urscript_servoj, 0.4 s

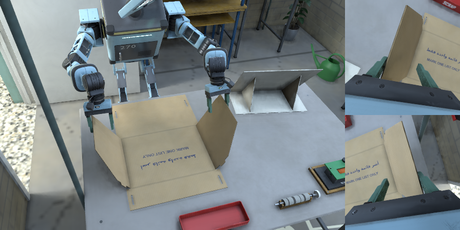R joints 118 21 -54 49 -126 90 24, 762 -268 186, 40 0 -92, -7 -100 -4, 77. L joints 119 22 -55 49 -126 90 26, 761 278 185, 40 3 -92, 12 -99 2, 80. Torso joints 312. Base. Camera 1626 -222 1108, -67 21 -71, 27 96 3
servoj([2.0629, 0.3692, -0.9423, 0.8619, -2.1911, 1.5633, 0.4267]) # right
rq_move(76) # right
servoj([2.0687, 0.3753, -0.9579, 0.8525, -2.2025, 1.5684, 0.4576]) # left
rq_move(71) # left
set_torso([0.312])
set_base([0.000, 0.000, 0.0000])

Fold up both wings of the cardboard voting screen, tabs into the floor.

servoj([2.1572, 0.1910, -0.9813, 0.6921, -2.1800, 1.6118, 0.3961]) # right
rq_move(221) # right
servoj([2.1565, 0.2132, -0.9891, 0.7053, -2.1745, 1.6221, 0.3893]) # left
rq_move(219) # left
